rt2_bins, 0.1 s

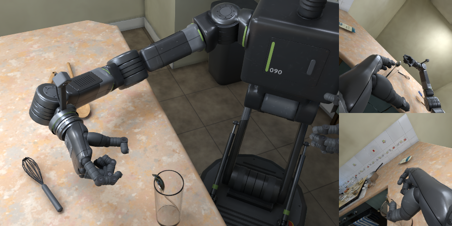R 611 -249 215, -26 92 -29, 96 28 3, 29, tips 15 16 107, 16 78 107, 6 43 74, -10 40 66, -22 39 60. L 379 84 274, -9 -99 -14, -100 9 -2, 96, tips 15 12 123, 21 -106 124, 4 -106 125, -13 -107 122, -28 -104 102. Camera 958 -12 773, -65 -28 -71, -40 92 1

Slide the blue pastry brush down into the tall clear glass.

0 121 111 123 116 133 120 174 128 128 128 128 128 128 128 128 128 128 128 128 128 128 128 128 128 128 128 128 128 0 128 128 128 128 128 128 128 128 128 128 128 128 128 128 128
